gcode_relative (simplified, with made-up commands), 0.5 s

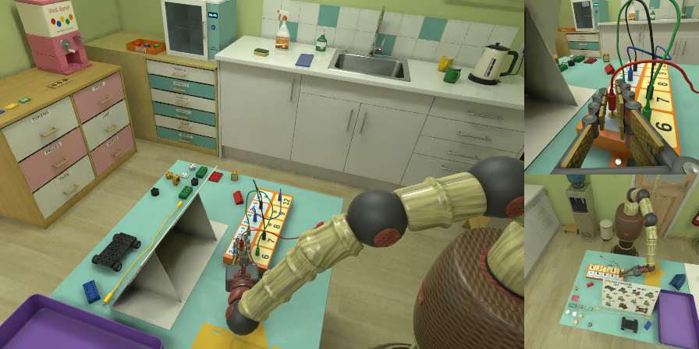R 752 44 82, 40 -90 -17, -91 -41 0, 12. Base. Camera 486 689 887, 25 -76 -60, -93 -36 6

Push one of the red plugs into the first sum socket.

G91 G1 X-0.5 Y-0.3 Z-6.0 A0.0 B0.0 C0.2 S0.2
